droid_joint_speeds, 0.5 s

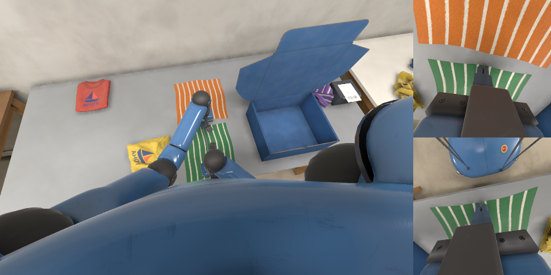R joints -43 -22 126 0 -103 -135, 237 -68 822, 1 1 -100, 2 100 1, 2. L joints -35 24 74 0 -97 34, 488 -74 821, 0 0 -100, -2 -100 0, 2. Torso joints 692. Base. Camera 89 -12 1594, 39 -8 -92, -20 -98 0

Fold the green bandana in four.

[-0.16, 0.02, 0.22, -0.02, -0.07, 0.15, 0.96, 0.05, -0.11, 0.40, -0.06, -0.21, -0.07, 0.96, 0.000, 0.000, 0.000, 0.000]
